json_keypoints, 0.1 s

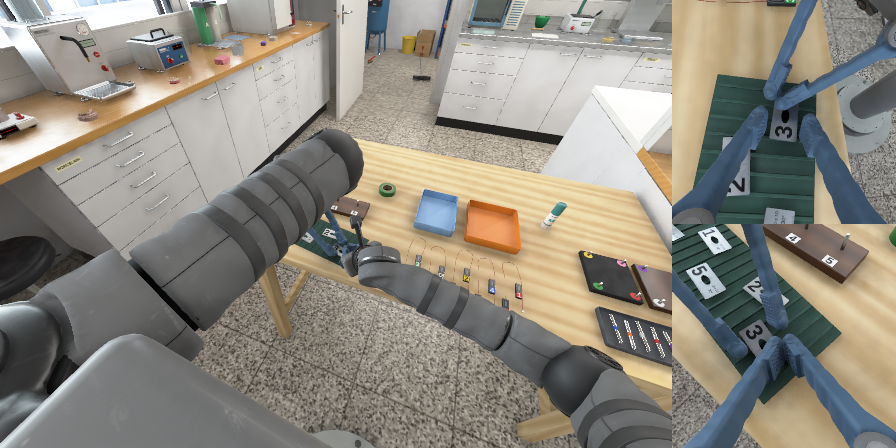R 553 203 24, 58 47 -67, 74 -64 19, 0. L 551 245 27, -10 -63 -77, -99 15 0, 38. Camera 93 34 629, 64 29 -71, 42 -91 0
{"right": {"points": [484.0, 146.3, 104.3, 545.7, 209.0, 22.0, 560.6, 196.2, 25.9]}, "left": {"points": [562.6, 320.7, 118.8, 522.6, 248.9, 26.8, 579.6, 240.2, 26.8]}}

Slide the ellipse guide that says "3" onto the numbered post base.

{"right": {"points": [483.8, 147.3, 100.3, 545.1, 210.1, 17.8, 560.3, 197.0, 21.7]}, "left": {"points": [562.9, 320.6, 118.8, 530.7, 247.6, 26.8, 571.9, 241.3, 26.8]}}
